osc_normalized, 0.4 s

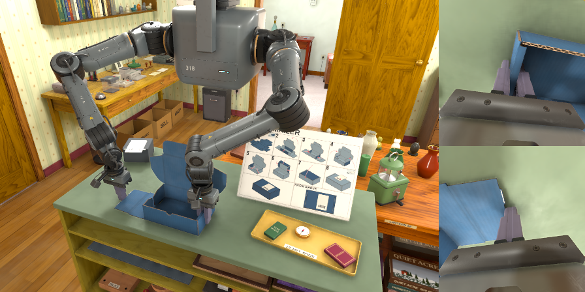R 363 -254 14, -12 -1 -99, -2 -100 1, 0. L 380 103 29, -3 3 -100, -2 -100 -3, 14. Base. Camera 1139 438 763, -82 -31 -47, -35 94 1

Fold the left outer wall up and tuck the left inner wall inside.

[0.002, 0.041, 0.171, 0.150, 0.007, -0.006, 1.00, 0.000, 0.000, 0.000, 0.000, 0.000, 0.000, 0.82, 0.000, 0.000, 0.000]
